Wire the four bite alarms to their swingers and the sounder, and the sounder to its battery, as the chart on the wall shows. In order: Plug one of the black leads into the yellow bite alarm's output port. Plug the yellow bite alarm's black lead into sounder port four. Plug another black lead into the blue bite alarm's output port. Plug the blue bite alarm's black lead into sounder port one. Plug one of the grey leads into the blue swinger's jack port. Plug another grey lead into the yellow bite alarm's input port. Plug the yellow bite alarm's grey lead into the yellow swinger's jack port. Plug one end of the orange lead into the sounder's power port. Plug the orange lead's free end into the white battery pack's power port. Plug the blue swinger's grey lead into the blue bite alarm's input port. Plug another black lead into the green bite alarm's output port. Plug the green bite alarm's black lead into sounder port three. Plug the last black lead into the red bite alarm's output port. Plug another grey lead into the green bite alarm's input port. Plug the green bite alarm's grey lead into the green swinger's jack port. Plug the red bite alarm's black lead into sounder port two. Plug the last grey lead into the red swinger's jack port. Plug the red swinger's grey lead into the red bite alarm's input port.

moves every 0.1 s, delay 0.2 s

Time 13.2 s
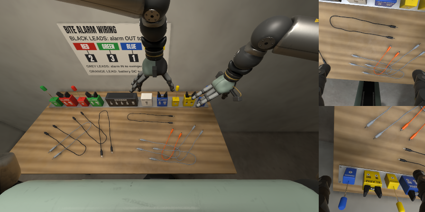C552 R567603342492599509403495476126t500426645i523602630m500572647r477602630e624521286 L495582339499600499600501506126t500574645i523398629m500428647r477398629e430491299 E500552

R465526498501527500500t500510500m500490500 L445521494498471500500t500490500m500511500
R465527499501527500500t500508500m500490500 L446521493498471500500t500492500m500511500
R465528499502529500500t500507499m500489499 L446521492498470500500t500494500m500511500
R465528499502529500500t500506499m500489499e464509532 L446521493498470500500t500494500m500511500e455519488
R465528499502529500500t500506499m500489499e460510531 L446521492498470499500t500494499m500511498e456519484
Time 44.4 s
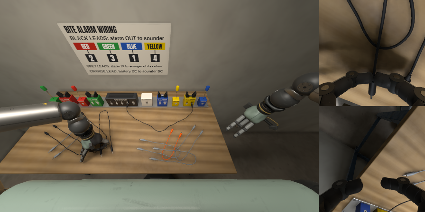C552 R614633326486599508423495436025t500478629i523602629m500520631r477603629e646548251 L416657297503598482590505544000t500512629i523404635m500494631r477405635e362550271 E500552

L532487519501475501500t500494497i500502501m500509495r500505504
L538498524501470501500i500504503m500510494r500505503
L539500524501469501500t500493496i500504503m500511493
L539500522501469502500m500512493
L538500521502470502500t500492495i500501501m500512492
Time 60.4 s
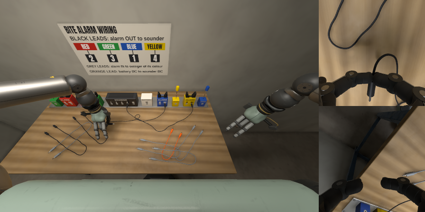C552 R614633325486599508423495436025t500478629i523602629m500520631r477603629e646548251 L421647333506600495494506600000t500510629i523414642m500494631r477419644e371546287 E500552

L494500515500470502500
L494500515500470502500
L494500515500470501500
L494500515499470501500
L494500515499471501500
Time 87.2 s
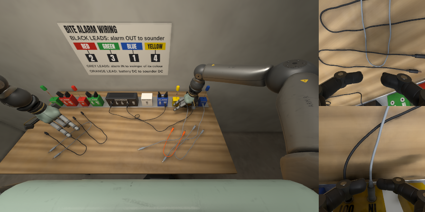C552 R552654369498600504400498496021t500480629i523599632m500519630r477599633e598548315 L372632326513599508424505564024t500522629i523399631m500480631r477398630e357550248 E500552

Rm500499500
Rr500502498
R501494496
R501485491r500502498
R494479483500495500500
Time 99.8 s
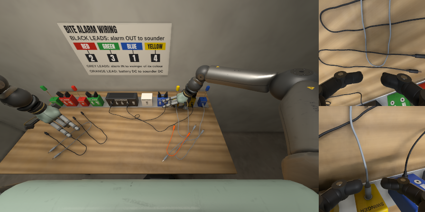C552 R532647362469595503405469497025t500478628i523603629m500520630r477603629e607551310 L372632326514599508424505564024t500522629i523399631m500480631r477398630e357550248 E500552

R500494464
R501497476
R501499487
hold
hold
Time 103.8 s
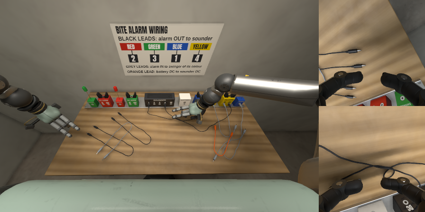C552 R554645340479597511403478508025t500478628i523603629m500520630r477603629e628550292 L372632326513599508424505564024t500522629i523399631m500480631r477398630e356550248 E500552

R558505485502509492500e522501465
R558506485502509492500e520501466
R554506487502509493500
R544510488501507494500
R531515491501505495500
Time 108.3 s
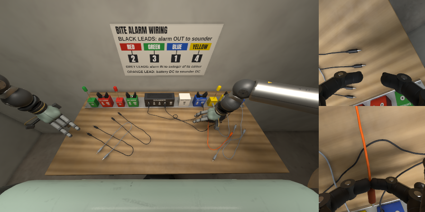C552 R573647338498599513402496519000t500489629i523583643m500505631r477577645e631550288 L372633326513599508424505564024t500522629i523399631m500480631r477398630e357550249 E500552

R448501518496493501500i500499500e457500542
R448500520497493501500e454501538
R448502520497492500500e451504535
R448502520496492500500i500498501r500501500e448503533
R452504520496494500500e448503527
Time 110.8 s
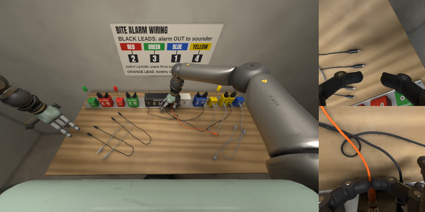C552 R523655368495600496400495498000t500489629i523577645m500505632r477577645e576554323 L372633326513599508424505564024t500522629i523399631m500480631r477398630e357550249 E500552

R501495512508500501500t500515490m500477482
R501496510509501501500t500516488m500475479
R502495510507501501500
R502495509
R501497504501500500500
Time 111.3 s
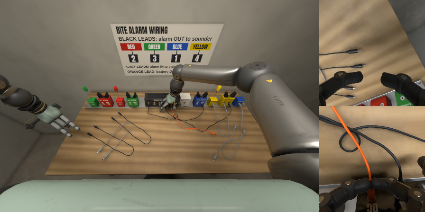C552 R523655370495600505400495496000t500489630i523577645m500506632r477578645e579553322 L372632327513599508424505564024t500522629i523399631m500480631r477398630e357550250 E500552

R500498498499499500500
R499498497
hold
R500498498
hold
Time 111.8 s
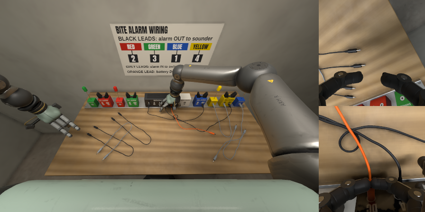C552 R522655368495600504400495496000t500489630i523577645m500505632r477578645e579553321 L372633326513599508424505564024t500522629i523399631m500480631r477398630e357550248 E500552

R500498498500499500500m500475480
Rt500510492i500507497m500483486r500506497
Rt500499498i500516491m500500495r500517490
R501498498t500491499i500520488m500513498r500518489
Rt500489499i500516489m500516499
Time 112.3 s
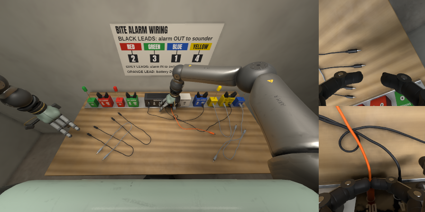C552 R522655368495600504400495495000t500488630i523584642m500505631r477584642e579553321 L372633326513599508424505564024t500522629i523399631m500480631r477398630e357550248 E500552

Rt500489500i500512491m500515501r500511491
Rt500495500m500507501
Rm500501501
hold
Rm500499500
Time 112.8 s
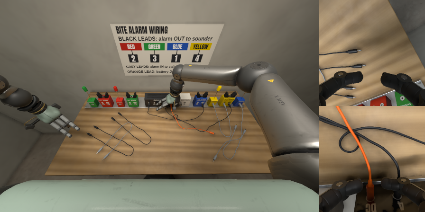C552 R522654368495600504400495495025t500478628i523602629m500521630r477602630e580553321 L373633326513599508424505564024t500522629i523399631m500480631r477398630e357550248 E500552

R501498498
R501492494
R501484489
R501478478
R501477468
R501483460
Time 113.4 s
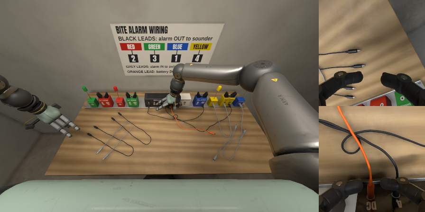C552 R522650365495600504400495495024t500478629i523602629m500520631r477602629e584550320 L373633326513599508424505564024t500522629i523399631m500480631r477398630e357550248 E500552

R501490458e516493495
R501495465
R501497476
R501499487
R501499495
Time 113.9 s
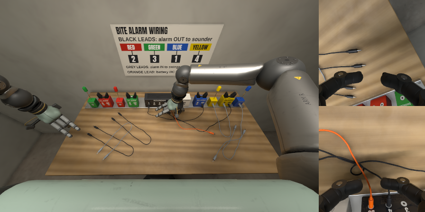C552 R522644346495600505400495495024t500478629i523603629m500520631r477602629e592548318 L372633326513599508424505564024t500522629i523399631m500480631r477398630e357550248 E500552

hold
hold
B500501500
B500508500
B499520500
B499533500
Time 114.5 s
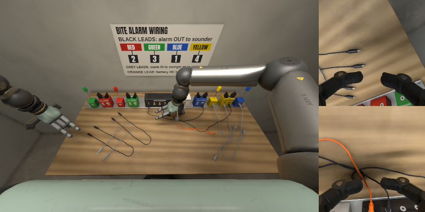C552 R522644344495600504400495495024t500478629i523603629m500520631r477602629e591548317 L372633326513599508424505564024t500522629i523399631m500480631r477398630e355550248 E500552

B499544501
B499549501
B499551501
B499546500
B499538500
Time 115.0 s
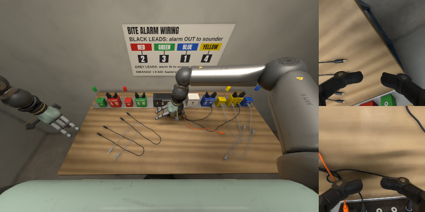C552 R522644344495600504400495495024t500478629i523603629m500520631r477602629e590548318 L372634326514599508424505564024t500522629i523399631m500480631r477398630e354550248 E500552

B499526500
B499512500
hold
hold
hold
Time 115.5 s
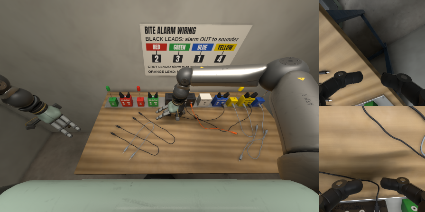C552 R524644344495600504400495495024t500478629i523603629m500520631r477602629e595548317 L374634326514599508424506564024t500522629i523399631m500480631r477398630e359550248 E500552

hold
hold
R499499499
hold
hold
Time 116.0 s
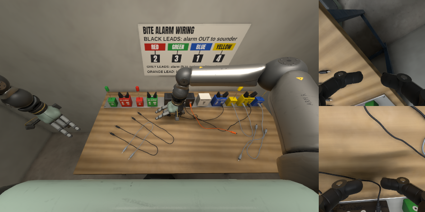C552 R522644344495600504400495495024t500478629i523603629m500520631r477602629e592548318 L372634326514599508424505564024t500522629i523399631m500480631r477398630e357550248 E500552

hold
R510500497500506500500
R520500495501512500500
R533501492502519500500
R543502490502525500500
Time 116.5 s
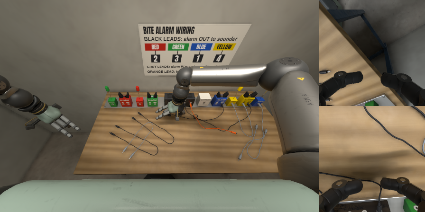C552 R526644344495600505400495501024t500478629i523603629m500520631r477602629e596548316 L373633326513599508424505564024t500522629i523399631m500480631r477398630e357550248 E500552

R548502490501528500500
R550502490501529500500e535499477 Le500499502
R549502489501529500500e530491477
R548502489501529499500e528492477
R548502489501530499500e526498476
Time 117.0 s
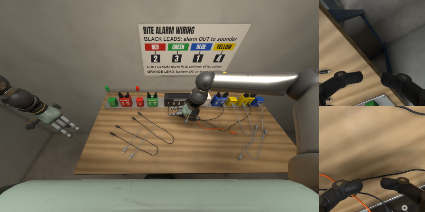C552 R549646339499600510412495548024t500478629i523603629m500520631r477602629e615548304 L372633326513599508424505564024t500522629i523399631m500480631r477398630e356550248 E500552

R549503490501530498500
R550503490501529498500
R551503490501529498500
R549503490501529498500
R548502491500529498500
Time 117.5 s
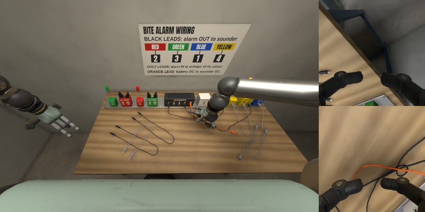C552 R577647334508599510452495588024t500478629i523603629m500520631r477602629e630549289 L372633326514599508424505564024t500522629i523399631m500480631r477398630e357550248 E500552

R549502491500529498500e515500475
R549503491500529498500e513499477
R549503491500529498500e511501479
R547503491500528498500e509503482
R540508492500524498500e506504487
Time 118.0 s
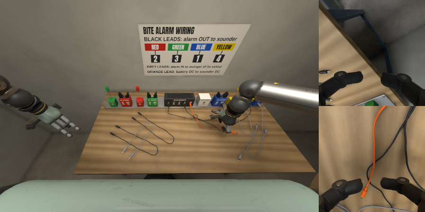C552 R604649329515599504506495600024t500478629i523603629m500520631r477602629e639550275 L372633326513599508424505564024t500522629i523399631m500480631r477398630e356550249 E500552

R528513494500517499500e503504494
R517518496500510499500
R507518499500504499500
R501511499
hold
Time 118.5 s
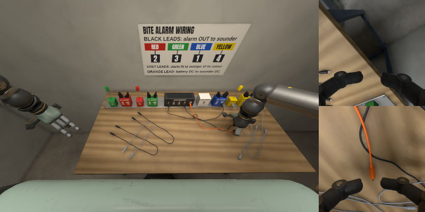C552 R620655326518598498539495592024t500478629i523603629m500520631r477602629e640552272 L372633326513599508424505564024t500522629i523399631m500480631r477398630e356550249 E500552

R500499499
hold
hold
hold
hold
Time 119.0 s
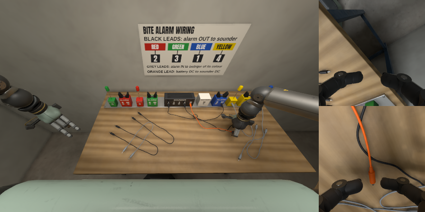C552 R620657326518598498539495592024t500478629i523603629m500520631r477602629e640552272 L372633326513599508424505564024t500522629i523399631m500480631r477398630e356550249 E500552

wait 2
R500505500t500503500m500497500
R500511501t500503499i500499501m500495498r500499501
R500513501t500501500i500501500m500499500r500501500
R500512501m500498500
R500511499t500505498i500496503m500493497r500496503
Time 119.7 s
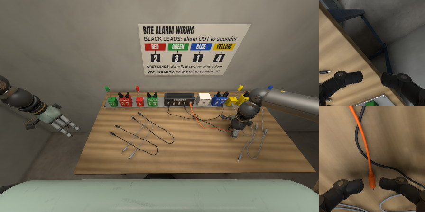C552 R620661327518598498539495592019t500480628i523603629m500517630r477603629e639554273 L372633326513599508424505564024t500522629i523399631m500480631r477398630e356550249 E500552

R500509499t500501500i500499501m500499500r500499501
R501505499t500503500i500501499m500498501
R501502499t500503501m500498502
Rt500504501m500496501
Rt500504500m500495500
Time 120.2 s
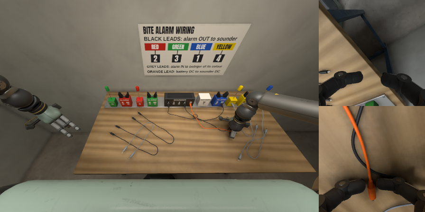C552 R620665327518598498539495592013t500483628i523600631m500513630r477601630e639555275 L372633326513599508424505564024t500522629i523399631m500480631r477398630e356550249 E500552

Rt500504500m500495500
Rt500504500m500495500
Rt500504500m500495500
Rt500500499m500499499
Rt500505496i500500499m500490493r500498501
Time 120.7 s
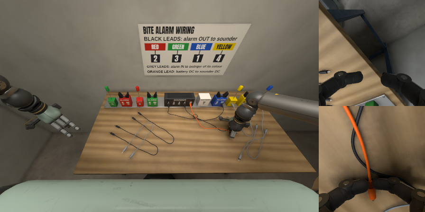C552 R620665327518598498539495592003t500487629i523600631m500508631r477602630e639555275 L372633326513599508424505564024t500522629i523399631m500480631r477398630e356550249 E500552

Rt500510493i500497502m500482487r500496504
Rt500511493i500494505r500494505
Rt500507496i500493505m500488493r500494505
Rt500508496i500494505r500494505
Rt500509495m500485490r500494505
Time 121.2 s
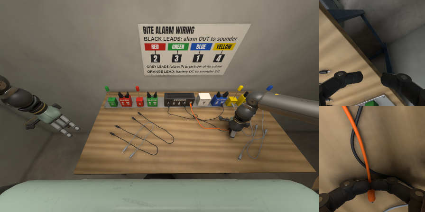C552 R620665327518598498539494592000t500488628i523596635m500506630r477597634e639555274 L372633326513599508424505564024t500522629i523399631m500480631r477398630e356550249 E500552

Rt500511494i500493505m500483488r500493505
Rt500512493m500481487r500496503
R500498499i500495504m500480486
R500489498t500513492m500479485
R500476499t500514491m500479484
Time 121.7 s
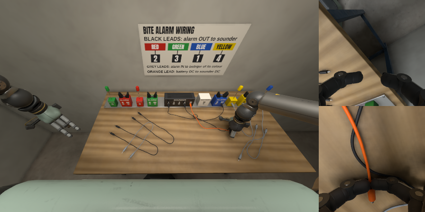C552 R620665327518598499539494592000t500489628i523594637m500506630r477590640e639555274 L372633326513599508424505564024t500522629i523399631m500480631r477398630e356550249 E500552

R499460501500497501500m500478483
R495453503501492501500t500513492m500479485
R489469508501483501500t500512493m500481487r500499500e500489498
R484489513501474501500t500513492m500479485e497493507
R482499515502470501500t500515490i500501500m500477482
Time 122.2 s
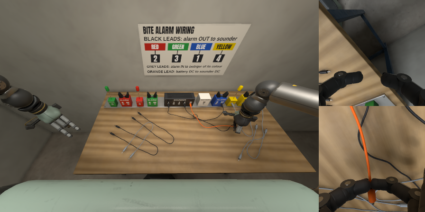C552 R617647330517599502526493596000t500489628i523588641m500505630r477589640e641550270 L372633326513599508424505564024t500522629i523399631m500480631r477398630e356550249 E500552

R482501515502469502500r500496502
R482501514502470502500r500494503
R482500514502470502500i500498501r500493504
R482500514502469503500
R482501515501469503500i500496502r500496502e496498508
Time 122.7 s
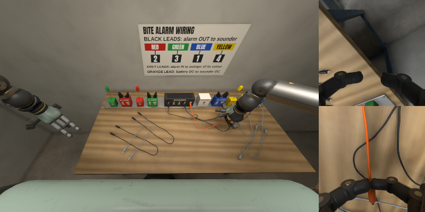C552 R607648338509599512469491595000t500489628i523588640m500506631r477583643e640550272 L372633326513599508424505564024t500522629i523399631m500480631r477398630e356550249 E500552

R482501515501470503500e494497512
R482501516501470503500i500497502e495499512
R483501515501470503500i500497502r500498500e493499513
R483501515500470503500
R482500516500469503500i500499500r500499500
